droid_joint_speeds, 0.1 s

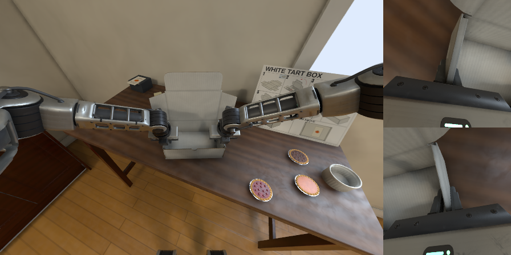R joints 94 28 -125 99 -118 51 -95, 497 -126 29, 38 1 -93, 2 -100 0, 16. L joints 83 29 -112 97 57 -62 83, 495 111 20, 36 1 -93, 3 -100 0, 9. Torso joints 469. Base. Head 0 46. Camera 120 0 494, 70 0 -72, 0 -100 0

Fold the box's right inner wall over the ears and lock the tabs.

[-0.09, 0.02, -0.01, -0.04, -0.11, -0.07, 0.05, 0.92, 0.00, 0.00, 0.00, 0.00, 0.00, 0.00, 0.00, 0.96, 0.000, 0.000, 0.000, 0.00, 0.00, 0.00]
